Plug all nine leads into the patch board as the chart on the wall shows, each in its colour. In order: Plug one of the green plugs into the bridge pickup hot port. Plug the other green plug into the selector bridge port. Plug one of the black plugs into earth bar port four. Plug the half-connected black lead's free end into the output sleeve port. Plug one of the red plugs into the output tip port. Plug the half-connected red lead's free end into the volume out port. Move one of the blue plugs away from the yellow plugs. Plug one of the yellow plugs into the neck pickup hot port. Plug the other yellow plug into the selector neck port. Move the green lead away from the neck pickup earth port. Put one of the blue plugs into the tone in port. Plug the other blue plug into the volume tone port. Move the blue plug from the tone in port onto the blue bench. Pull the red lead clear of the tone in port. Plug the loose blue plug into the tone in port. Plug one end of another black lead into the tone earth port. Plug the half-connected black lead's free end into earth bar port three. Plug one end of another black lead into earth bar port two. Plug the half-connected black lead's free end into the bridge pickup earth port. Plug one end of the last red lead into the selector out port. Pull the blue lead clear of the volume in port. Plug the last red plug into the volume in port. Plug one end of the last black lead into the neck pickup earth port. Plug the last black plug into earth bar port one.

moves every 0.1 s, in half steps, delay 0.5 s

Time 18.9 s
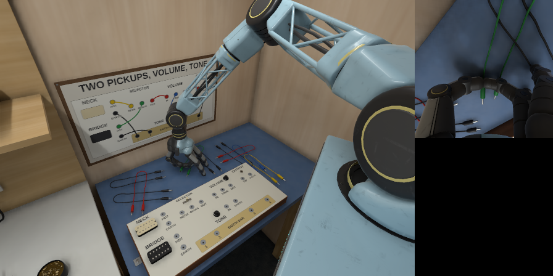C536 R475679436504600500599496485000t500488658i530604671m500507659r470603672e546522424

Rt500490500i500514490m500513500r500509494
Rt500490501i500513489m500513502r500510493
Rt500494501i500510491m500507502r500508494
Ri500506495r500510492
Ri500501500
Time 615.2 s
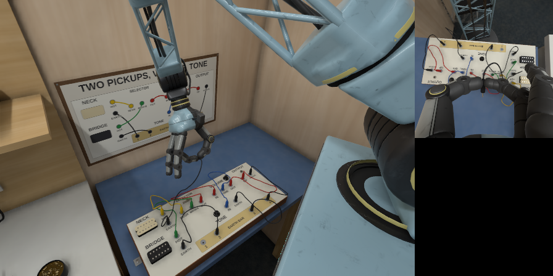C536 R495619383535584459424500435001t500486658i530595677m500510660r470598675e476469341

R512544444488466478500t500516489i500499500m500474481e448562451
R510558443489466479500t500513492i500497501m500479486r500498501e445574445
R511568441489466479500t500511493m500481488e445584445
R513574442492468479500r500499500e446592438
R513574442495468478500
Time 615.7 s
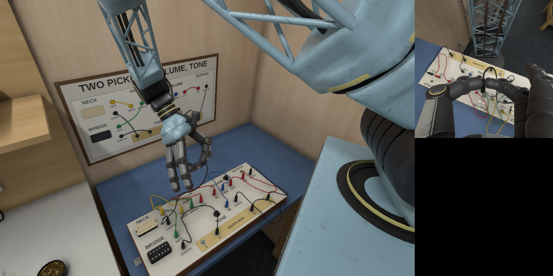C536 R499617369560571462447500415001t500486657i530595677m500510660r470598675e469473330

R511574441495466478500r500499500
R511574441495466478500t500509495m500485491r500498501
R510574450497466479500t500508495m500486491r500497501e470600415
R511574460498468480500i500501499m500486492e477604412
R508566468501472484500
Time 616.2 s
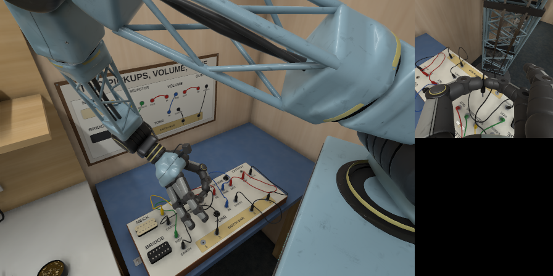C536 R503634355581554479474500403001t500486658i530592677m500510660r470596676e455495314

R505556477501476487500
R504540490500486493500i500501500m500485491r500501499
R502526497499494497500i500501500m500486492
R499512502m500485491
Rm500486492
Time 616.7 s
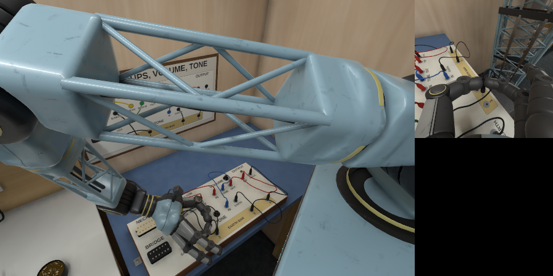C536 R505652343593537503503500400001t500486658i530593677m500510660r470593677e448521294

hold
hold
R494506499
R488512497
R491516499
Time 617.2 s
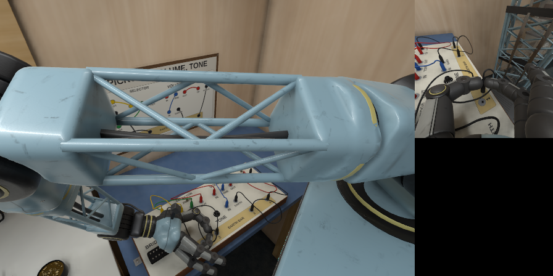C536 R505658342594533509510500400001t500486658i530594677m500510660r470594676e448529290

R500514500
R503510499
R500506500
R500504500
Rm500485490
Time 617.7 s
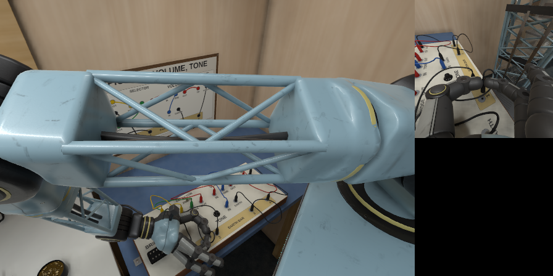C536 R504660342594534509510500400001t500486658i530594677m500510660r470594676e448531291

Rt500511493m500482488
Rt500514492m500478486
Rt500516490m500476483
R496500500t500517489m500473481
R491498499t500519487m500471478
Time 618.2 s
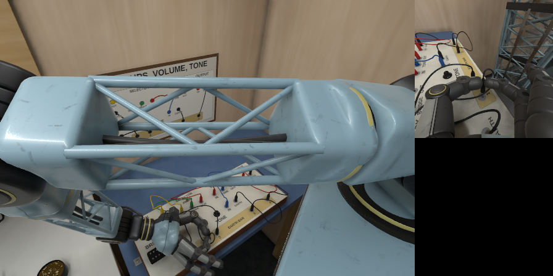C536 R504662342594534509510500400002t500485658i530594677m500510661r470594676e448532291

R487496499500500504500e502488489
R483496497500500512500e503476492
R482498496498500518500
R480500497499500525500
R486502500497500527500
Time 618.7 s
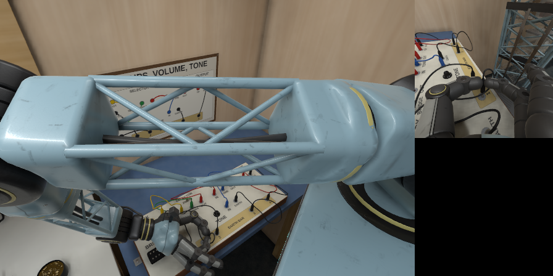C536 R504662342594534509510500400002t500485658i530594677m500510661r470594676e448532291

R491504499497500524500
R494504499498500518500
hold
hold
hold
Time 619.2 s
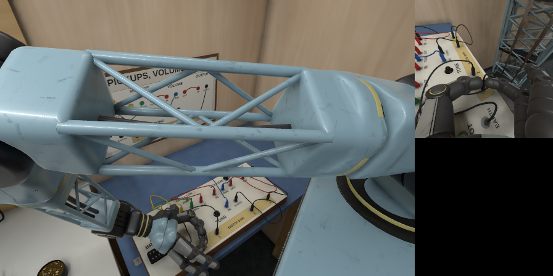C536 R500661341587548509510500400002t500486658i530594677m500511661r470594676e449521291

hold
hold
hold
R496500502499512502500
R496500502499526502500
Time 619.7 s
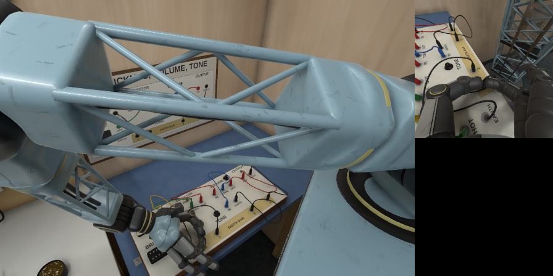C536 R500662341584554508510500400001t500486658i530594677m500511661r470594676e449517292

R495500504499534502500e498500567
R495500504499534502500
R496500502499522502500
hold
hold
hold
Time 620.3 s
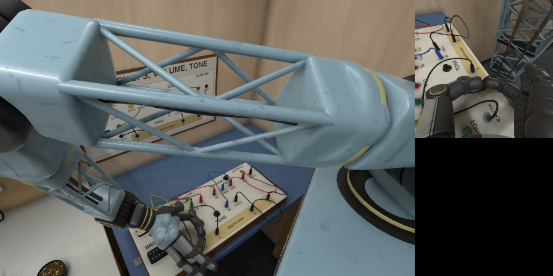C536 R500662341584554501501500400001t500486658i530594677m500511661r470594676e449517298

R496504502
R498508503
R496512502
R496516502
R496520502
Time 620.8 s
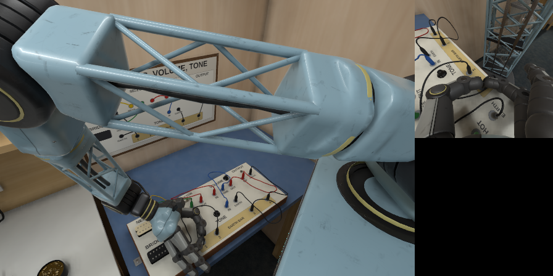C536 R500662341583554488486500401002t500486658i530594677m500511661r470594676e449517306

R496522502
R494518501
hold
hold
R494512501t500517489i500503498m500472480r500503499
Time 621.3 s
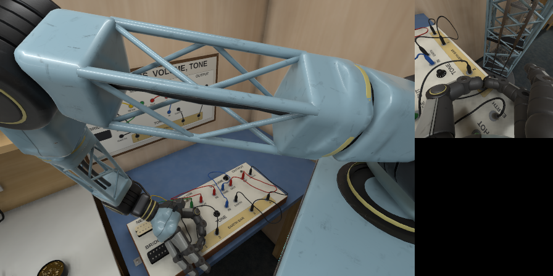C536 R500663341583554488486500401002t500486658i530594677m500511661r470594676e449519307

R494510501t500507494i500515492m500486489r500515493
R494508501500500500500t500496499i500522488m500502497r500520488
Rt500492501i500519488m500509499r500521487
R496502502t500492501i500515489m500510500r500516489
R501494503i500509492m500508501r500511491
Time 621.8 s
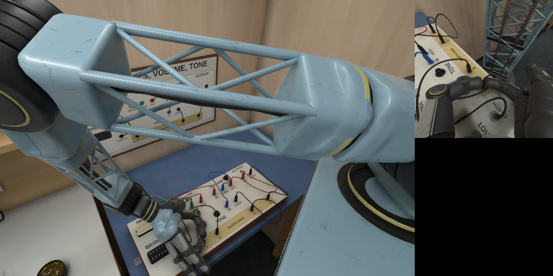C536 R500664341583554488486500401002t500486658i530595676m500511661r470595676e448519307

R493484503t500498500i500510492m500503501
R483476501i500505496e502480485
R464456497501496503500m500499500e506460471
R450440485501492503500i500501499
R439432469501490506500
